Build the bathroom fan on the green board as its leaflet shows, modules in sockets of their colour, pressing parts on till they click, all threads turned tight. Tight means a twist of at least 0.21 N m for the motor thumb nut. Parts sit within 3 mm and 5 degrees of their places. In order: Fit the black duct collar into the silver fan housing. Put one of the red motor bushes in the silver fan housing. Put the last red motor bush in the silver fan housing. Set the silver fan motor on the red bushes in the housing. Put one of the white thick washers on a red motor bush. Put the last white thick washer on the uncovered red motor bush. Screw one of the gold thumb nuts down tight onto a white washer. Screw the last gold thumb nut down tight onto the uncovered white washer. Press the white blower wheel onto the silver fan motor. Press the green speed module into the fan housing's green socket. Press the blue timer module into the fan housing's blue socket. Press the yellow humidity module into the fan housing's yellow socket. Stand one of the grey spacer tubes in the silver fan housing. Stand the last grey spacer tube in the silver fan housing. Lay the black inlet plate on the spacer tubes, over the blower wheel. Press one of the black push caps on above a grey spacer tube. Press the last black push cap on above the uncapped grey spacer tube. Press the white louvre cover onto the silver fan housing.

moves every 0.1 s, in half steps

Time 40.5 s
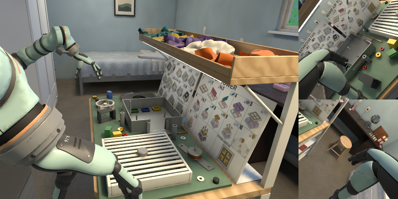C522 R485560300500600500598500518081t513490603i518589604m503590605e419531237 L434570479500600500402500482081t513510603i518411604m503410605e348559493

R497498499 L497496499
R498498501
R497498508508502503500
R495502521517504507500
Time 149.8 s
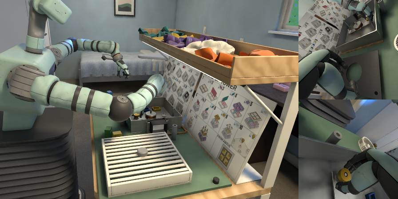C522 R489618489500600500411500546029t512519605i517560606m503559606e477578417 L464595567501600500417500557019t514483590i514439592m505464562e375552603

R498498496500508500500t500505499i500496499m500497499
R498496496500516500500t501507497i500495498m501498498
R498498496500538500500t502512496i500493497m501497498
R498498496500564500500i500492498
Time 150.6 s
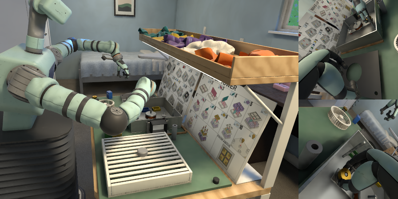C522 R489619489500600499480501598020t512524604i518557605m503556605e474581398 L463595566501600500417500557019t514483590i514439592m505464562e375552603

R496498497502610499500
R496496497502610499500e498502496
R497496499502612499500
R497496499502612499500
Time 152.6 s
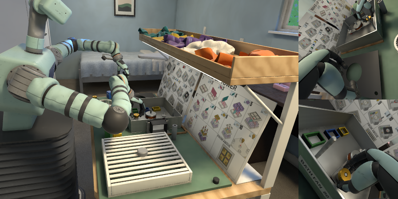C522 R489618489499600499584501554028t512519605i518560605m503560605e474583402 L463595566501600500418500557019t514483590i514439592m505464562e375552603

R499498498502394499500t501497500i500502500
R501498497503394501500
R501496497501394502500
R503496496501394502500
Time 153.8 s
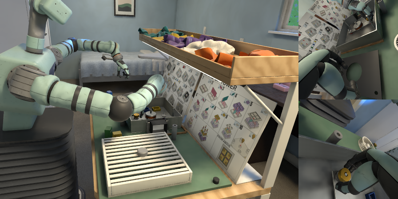C522 R490618489500600501411500546033t512517605i518563605m503563605e477578417 L464595567501600500418500557019t514483590i514439592m505464562e375552603

hold
R499498498
hold
Rt500504500i500497500m500497500
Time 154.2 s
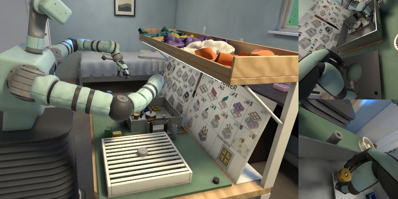C522 R490619489500600500411500546033t512517605i518563605m503563605e477578417 L464595567501600500417500557019t514483590i514439592m505464562e375552603

R498496496499502498500t500510500i500491500m500492500
R498496496499504498500t500505500i500495500m500496500
R497496499500508500500t501506499i500496499
R499498498501516502500t501509497i500494498m500499499
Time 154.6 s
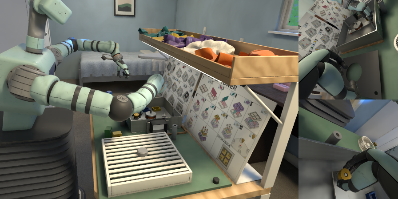C522 R489618489500600499413500549023t513522605i518558606m503558605e477578417 L463595567501600500417500557019t514483590i514439592m505464562e375552603

R498498496502538499500t501513496i499492497m501497498
R496496497500564500500t501507498i499495499m500498499
R496496497500586500500t501508498i499494499m500497499
R499496498502602499500e486516426
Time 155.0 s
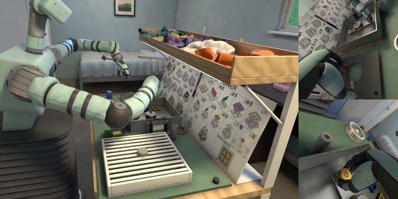C522 R489619489500600499443501582021t512524604i518558605m503558605e476580406 L464595566501600500418500557019t514483590i514439592m505464562e375552603

R499496498502610499500t501510497i500493498
R497498499502612499500t501512497i500491498m500496499
R497498499502610499500e494496471
R499496498502610499500t501512497
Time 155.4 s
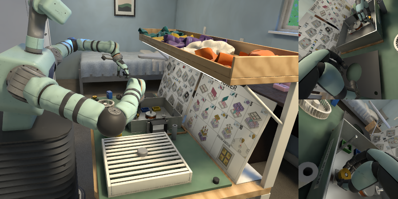C522 R489619489500600499522501597020t512524604i519557605m503557605e474580394 L463595566501600500417500556019t514483590i514439592m505464562e375552603

R500498500502610499500i499492498
R500498500502612499500
R500496500500612500500
R500496500500612500500
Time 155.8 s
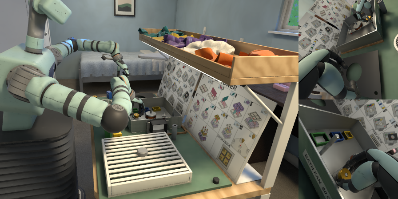C522 R489619489499600500588501548020t512524604i518557605m503557605e476580403 L463595567501600500417500556019t514483590i514439592m505464562e375552603

R500498500499612498500
R502496499498604496500
R501496497496564497500
R501496497497522499500
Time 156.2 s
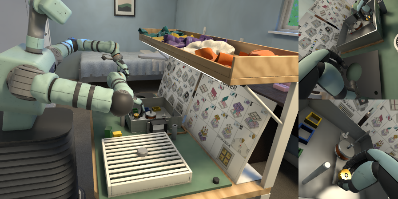C522 R489619490500600500598500481020t512523604i518556605m503557605e478573420 L463595567501600500418500557019t514483590i514439592m505464562e376552603

R500496496t503513496m501497499
hold
Rt502510497i499495498m500498499
R499496498498494501500t500504500i500498500m500499500
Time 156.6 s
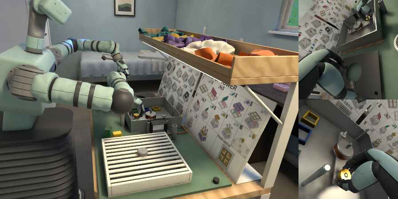C522 R489619490501600500598500480021t513523604i518556605m503556605e478572420 L463595566501600500418500557019t514483590i514439592m505464562e375552603

R498496496498482501500t499500500i500501500m499501500
R498498496501448502500t499499500i500501500m500502500
R498498496501414502500t499499500i500502500m500503500
R499498494500398500500t499498500i500502500m500503500
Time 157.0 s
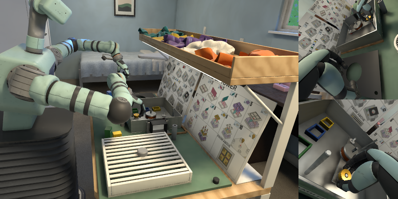C522 R489619490499600500599501517025t512521605i518558605m503558605e476580411 L463595567501600500418500557019t514483590i514439592m505464562e375552603

R499498494500392500500t500495500i500505500m500504500
R498498496500392500500
R499496498502392499500t501497500
R501496497503392501500
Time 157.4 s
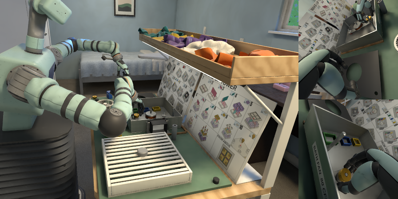C522 R489619489500600498556501583033t512517605i518562605m503562605e474581396 L463595566501600500417500556019t514483590i514439592m505464562e375552603

R502498495502394504500
R501496497502394504500
R502496499503394501500
R500496500503392501500
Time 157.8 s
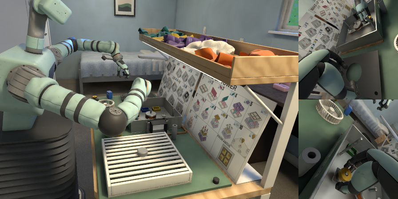C522 R489619489501600499480501598033t512517605i518563605m503562605e474580398 L464595566501600500417500556019t514483590i514439592m505464562e375552603

R500494500502392504500
R498494501499394503500
R498496501501400502500
R498496501501438502500
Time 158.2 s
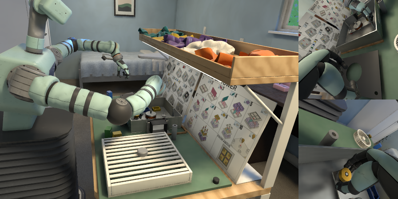C522 R490619489500600500421501562033t512517605i518563605m503562605e477578414 L464595566500600500417500557019t514483590i514439592m505464562e375552603

R497494499500478500500
hold
hold
hold
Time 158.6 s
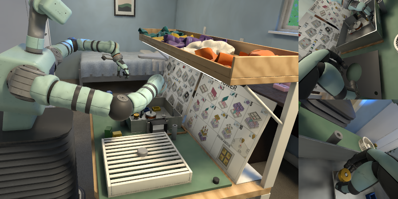C522 R490619489500600500411500546033t512517605i518563605m503562605e477577417 L463595566501600500418500557019t514483590i514439592m505464562e375552603

hold
Rt500507500i499495500m500495501
R497498499500502500500t500511500i499489500m500490501
R496498497500508500500t500506500i500489500m500489500
